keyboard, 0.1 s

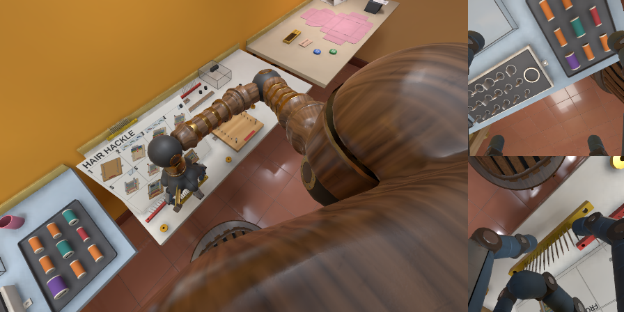R -170 665 224, 0 100 0, -76 0 64, 0, tips 0 -30 178, 59 0 181, 0 -26 114, -58 0 181. L -724 431 -99, 0 100 0, 44 0 90, 195, tips 0 110 179, 110 0 179, 0 -110 179, -110 0 179. Base. Camera 766, 0 88 48, 100 0 0

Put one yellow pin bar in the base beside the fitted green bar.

-
